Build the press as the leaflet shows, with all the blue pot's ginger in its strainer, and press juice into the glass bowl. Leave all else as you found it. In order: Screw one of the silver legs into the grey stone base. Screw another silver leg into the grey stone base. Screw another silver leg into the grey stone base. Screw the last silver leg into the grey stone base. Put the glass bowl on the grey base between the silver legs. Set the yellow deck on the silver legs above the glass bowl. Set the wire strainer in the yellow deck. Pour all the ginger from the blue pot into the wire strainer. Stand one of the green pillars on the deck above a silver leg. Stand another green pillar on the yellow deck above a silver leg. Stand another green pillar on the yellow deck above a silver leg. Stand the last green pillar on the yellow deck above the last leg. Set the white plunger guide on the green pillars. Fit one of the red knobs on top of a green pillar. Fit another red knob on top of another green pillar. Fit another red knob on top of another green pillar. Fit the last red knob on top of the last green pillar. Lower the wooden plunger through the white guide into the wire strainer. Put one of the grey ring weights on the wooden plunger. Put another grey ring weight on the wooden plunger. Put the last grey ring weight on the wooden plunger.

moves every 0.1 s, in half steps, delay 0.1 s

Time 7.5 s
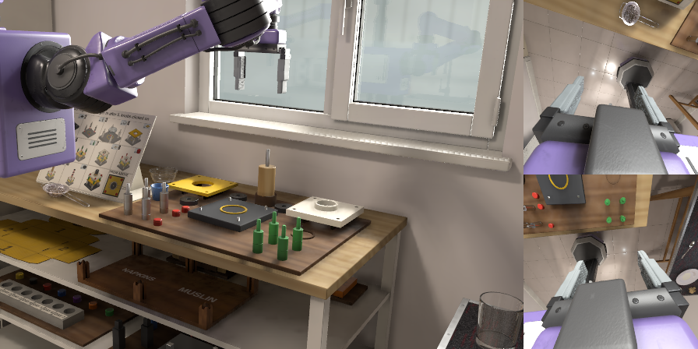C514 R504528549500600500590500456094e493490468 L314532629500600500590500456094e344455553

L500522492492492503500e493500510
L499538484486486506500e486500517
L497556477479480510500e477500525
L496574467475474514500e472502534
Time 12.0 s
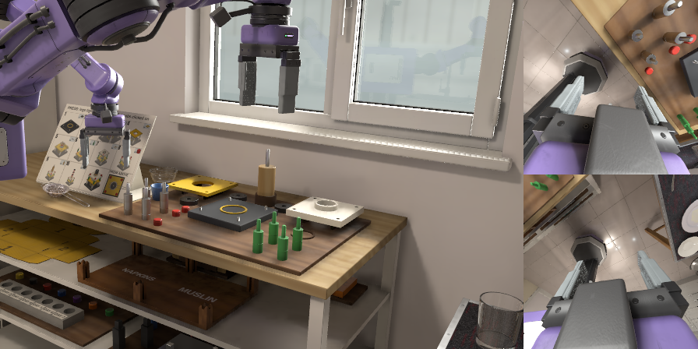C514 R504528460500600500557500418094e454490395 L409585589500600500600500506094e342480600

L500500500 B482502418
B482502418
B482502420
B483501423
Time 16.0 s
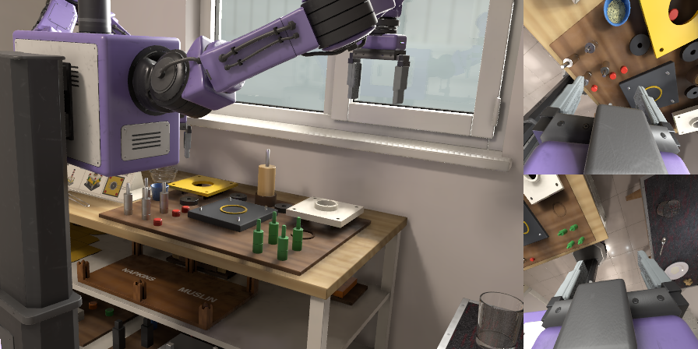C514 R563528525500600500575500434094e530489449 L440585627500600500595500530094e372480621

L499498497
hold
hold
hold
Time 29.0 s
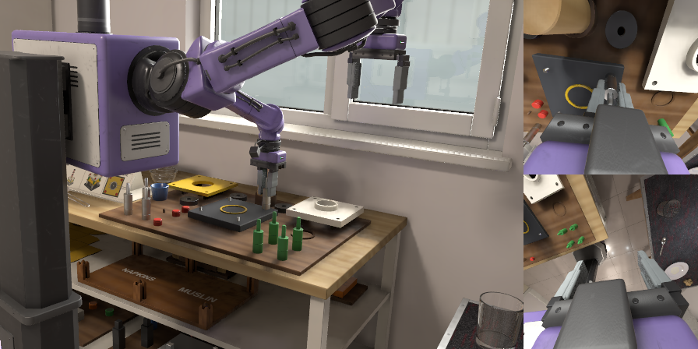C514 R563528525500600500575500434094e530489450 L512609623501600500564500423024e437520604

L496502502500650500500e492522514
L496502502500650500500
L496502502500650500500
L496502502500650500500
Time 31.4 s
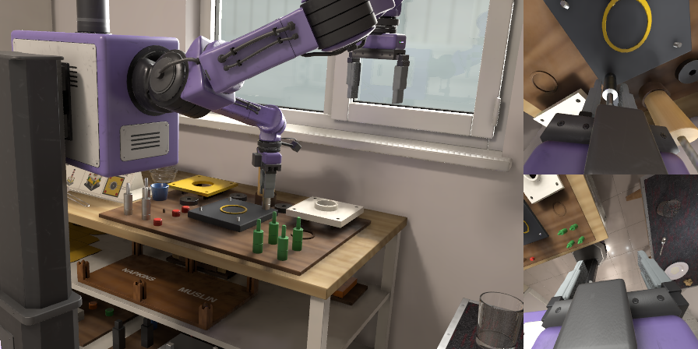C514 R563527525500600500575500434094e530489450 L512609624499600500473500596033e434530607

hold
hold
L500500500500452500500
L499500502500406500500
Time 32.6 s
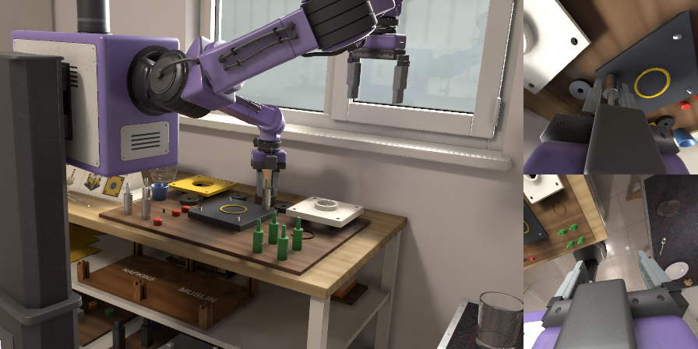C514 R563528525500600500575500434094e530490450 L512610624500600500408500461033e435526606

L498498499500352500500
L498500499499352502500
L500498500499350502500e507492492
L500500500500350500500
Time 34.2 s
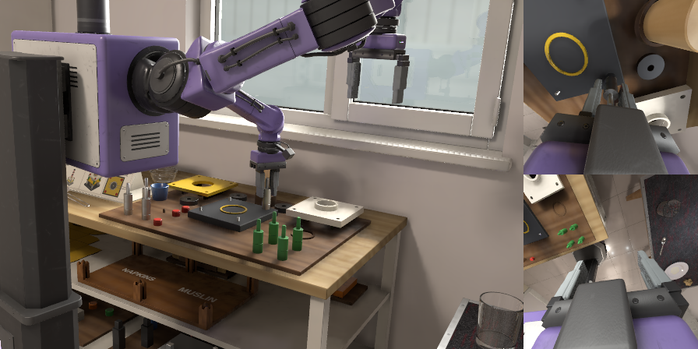C514 R563528525500600500575500434094e530490450 L512609623500600501577500564033e440518599

L500500500500398500500
L500500500500444500467
hold
hold
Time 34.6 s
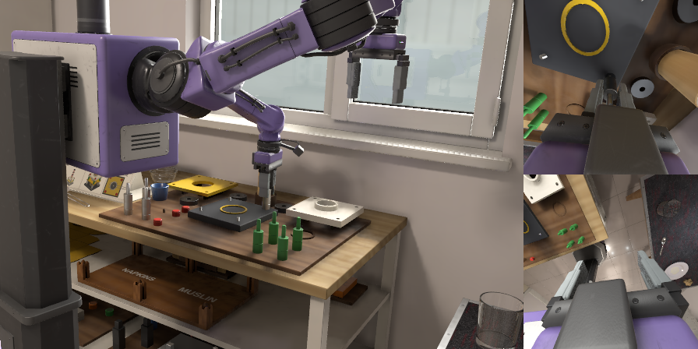C514 R563527525500600500575500434094e530490450 L512609623500600500542500591024e441518598

hold
hold
hold
L500500500500548500500
L500500500500596500500
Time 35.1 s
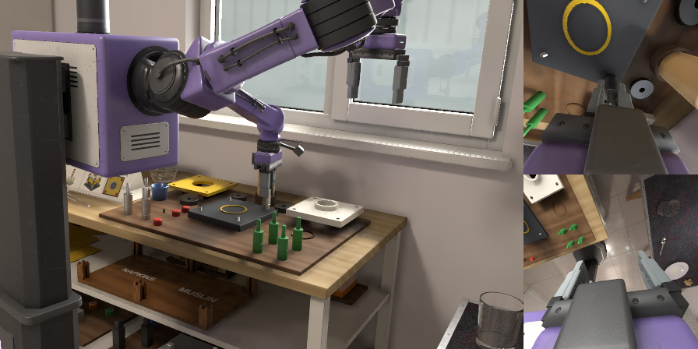C514 R563528525500600500575500434094e530490450 L512609623500600500546500589024e441518598

L500500500500632500500
L500500500500644500500e487506518
L499500502500648500500
L497500501500650500500
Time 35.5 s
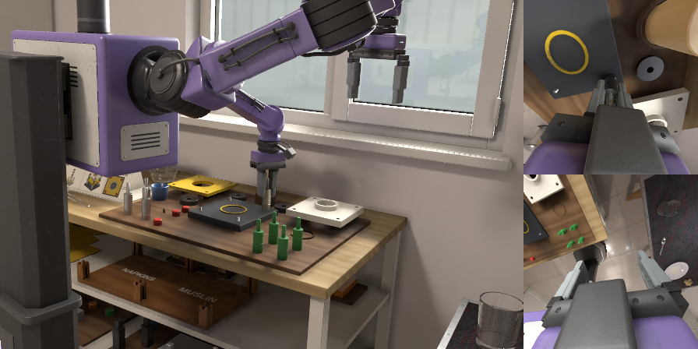C514 R563527525500600500575500434094e531489450 L512609623500600501595500530024e439519600

L497500501500650500500
L497500501500650500500
L497500501498650499500
L497500501498650499500e486516517
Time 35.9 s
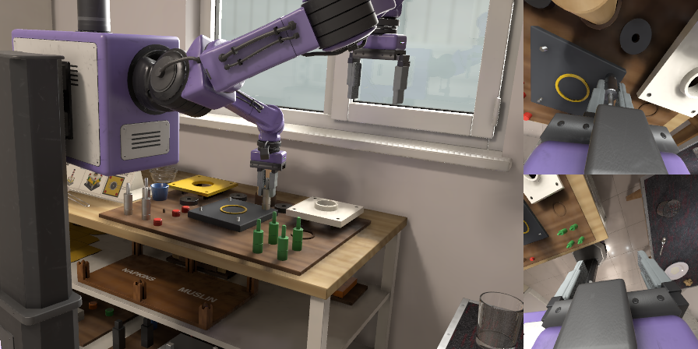C514 R563528525500600500575500434094e531489450 L512609623501600501585500447024e438520602

L497500501498650499500
L496500502498650499500
L496500502498650499500
L496500502500650500500
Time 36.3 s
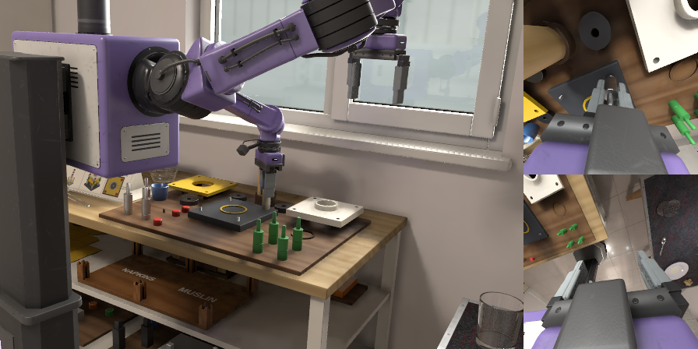C514 R563528525500600500575500434094e530490450 L512609623501600500515500401024e436522604

L496500502500648500500
L496500502500648500500
L498500503499650502500e494522503
L498500503499650502500
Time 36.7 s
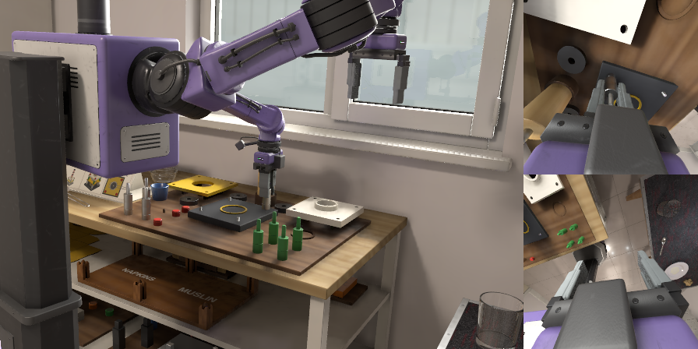C514 R563528525500600500575500434094e530490450 L512610623500600500435500424024e435525605

L497500505500650500500
L497500505500650500500
L497500505500650500500
L498500503500648500500
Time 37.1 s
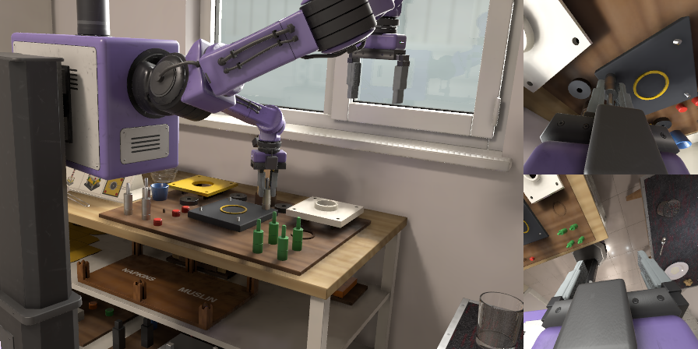C514 R563528525500600500575500434094e530490450 L512610623500600500400500499024e434527606

L500502504500648500500
L500502504500648500500e498522499
L500502504500650500500
L500502504500642500500
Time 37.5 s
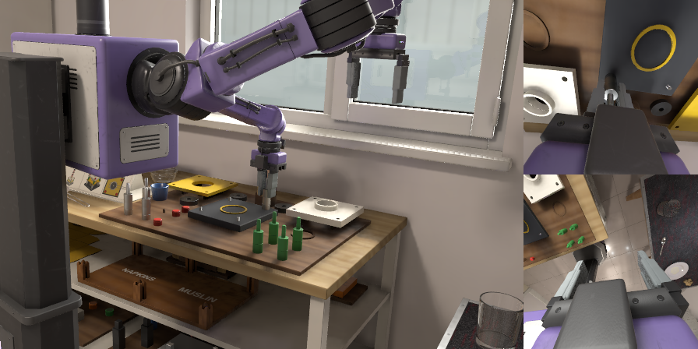C514 R563527525500600500575500434094e530490450 L512610623500600500426500567024e434529606

L500502504500602500500
L501500503500556500510
hold
hold
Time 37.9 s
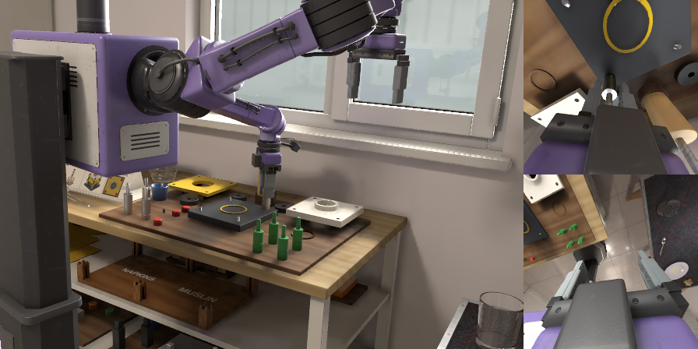C514 R563528525500600500575500434094e530490450 L512610624500600500473500596034e434530607

L498500499
hold
hold
L500500500
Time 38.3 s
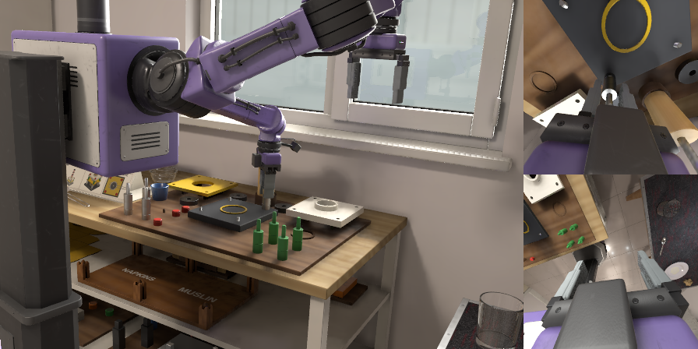C514 R563528525500600500575500434094e530490450 L512610624500600500473500596034e433530607

hold
hold
L500500500500452500500
L500500500500404500500
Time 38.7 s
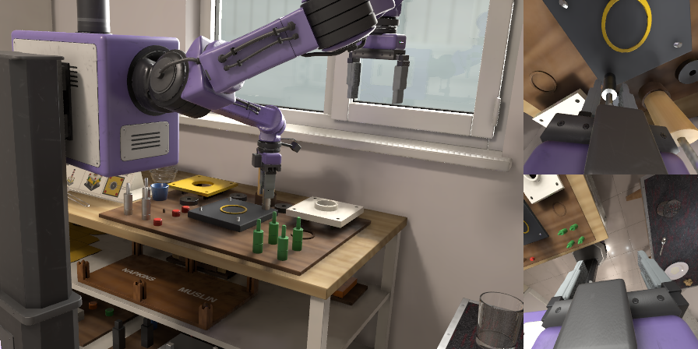C514 R563528525500600500575500434094e530490450 L512610624500600500472500596034e434530607

L500498500500368500500e504492498
L499498502500356500500
L499500502500352500500
L497500501499352502500
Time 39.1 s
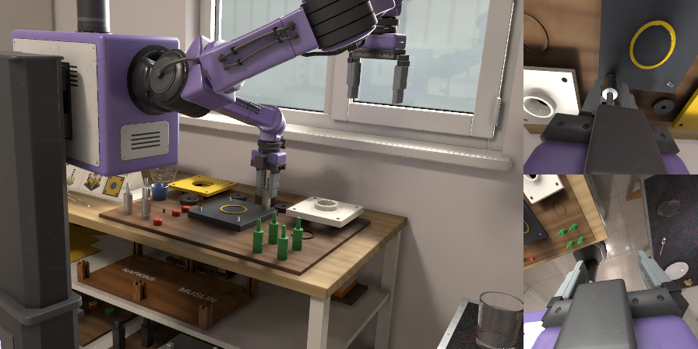C514 R563528525500600500575500434094e531489450 L512610624500600500411500545034e434528606

L500500500499350502500e503492495
L499498502502350501500
L498500499502350501500
L498500499500350500500
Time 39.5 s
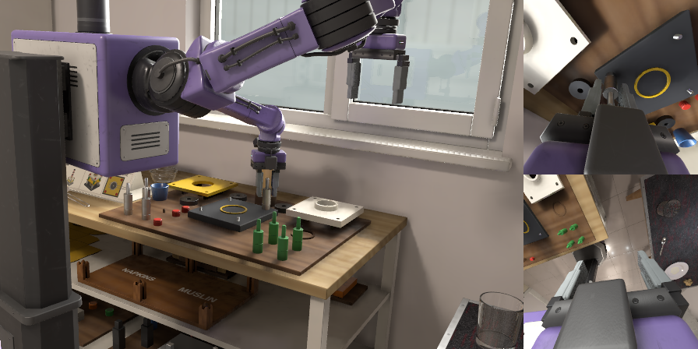C514 R563528525500600500575500434094e530490450 L512610624500600500408500461034e435526606

L498500499500350500500e503490499
L498500499500350500500
L498498499500352500500
L500498500500352500500
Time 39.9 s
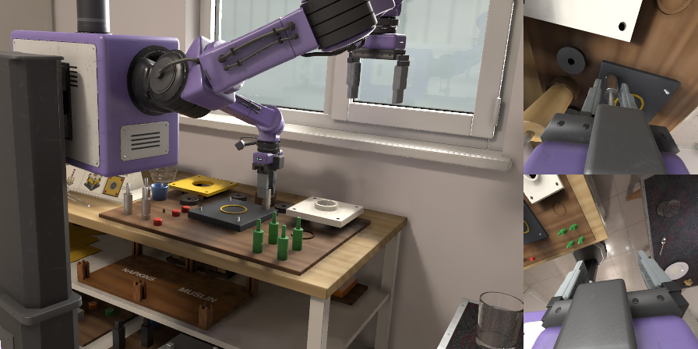C514 R563528525500600500575500434094e530490450 L512610624500600500469500405034e435524605

L500500500500350500500
L500500500500350500500
L500500500500350500500e505488491
L498500499500350500500
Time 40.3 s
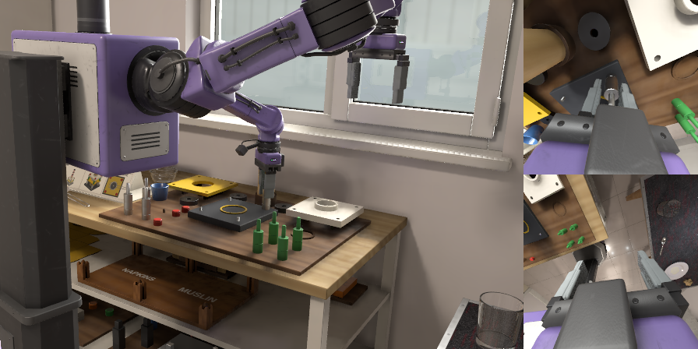C514 R563528525500600500575500434094e530489450 L512610624501600500542500409034e437522604

L500498500500350500500
L501498498500350500500
L501500498500352500500
L501500498500352500500e506494490
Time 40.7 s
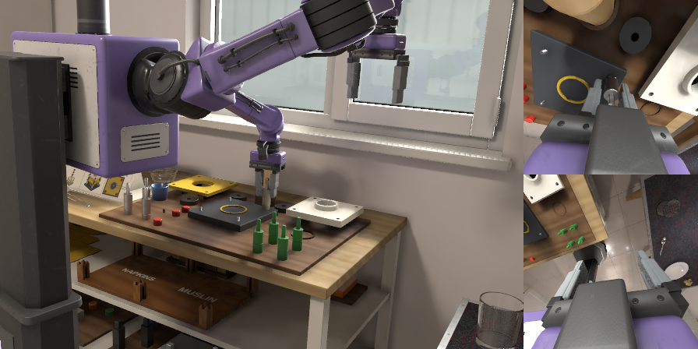C514 R563528525500600500575500434094e530490450 L512610623500600501599500484034e439519601

L500500500500352500500
L499500502500350500500
L499500502500350500500
L502498501500358500500
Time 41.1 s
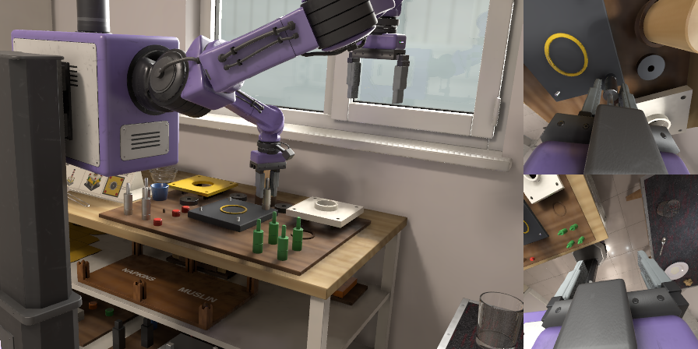C514 R563528525500600500575500434094e531489450 L512610623500600501577500564034e440519599

L502498501500398500500
L501500498500444500466
L500500500
hold
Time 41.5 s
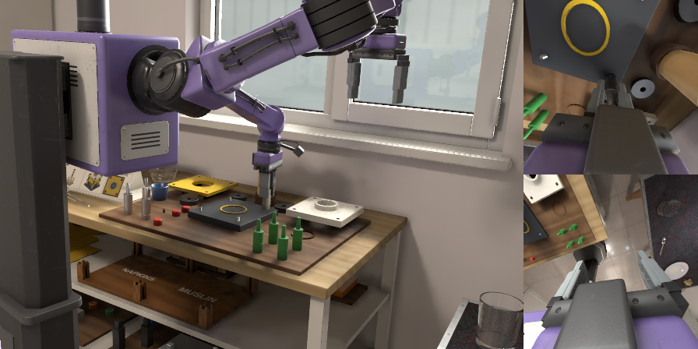C514 R563528525500600500575500434094e531489450 L512610623500600500542500591024e441519598

hold
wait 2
L499500502501548498500
L499500502501596498500
L499500502501632498500
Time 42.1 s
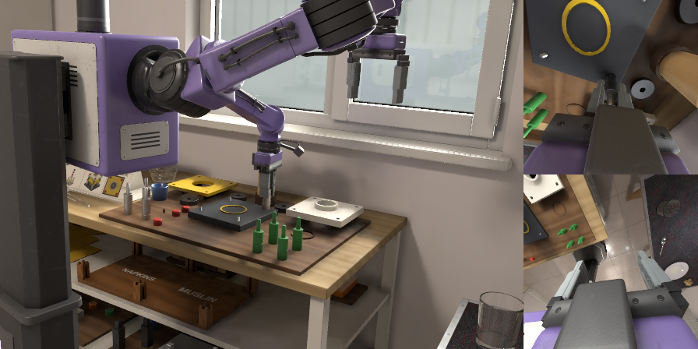C514 R563528525500600500575500434094e530489450 L512610623500600500553500585024e441518598

L499500502501644498500e489504519
L499500502501648498500
L497500501500650500500
L497500501500650500500
